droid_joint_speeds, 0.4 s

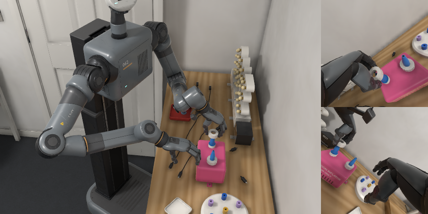R joints 11 74 -48 137 1 -41 59, 479 -140 230, 33 7 -94, 82 48 32, 75, tips 16 1 123, 28 92 124, 6 92 125, -17 92 121. L joints 14 17 -44 116 -14 -105 73, 486 92 189, -1 -1 -100, -88 -48 2, 36, tips 16 -21 123, 26 -74 125, 6 -72 123, -14 -68 121. Torso joints 771. Base. Camera 890 -937 1284, -42 63 -66, 83 56 0

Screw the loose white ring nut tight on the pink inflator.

[0.00, 0.00, 0.00, 0.00, 0.00, -0.01, 0.00, 0.22, 0.000, 0.000, 0.000, 0.000, 0.000, 0.000, 0.000, 0.000, 0.000, 0.000, 0.000, 0.000, -0.01, -0.31, 0.00, -0.48, -0.31, -0.20, 0.62, 0.78, 0.000, 0.000, 0.000, 0.000, 0.000, 0.000, 0.000, 0.000, 0.000, 0.000, 0.000, 0.000, 0.000, 0.000, 0.000, 0.000]
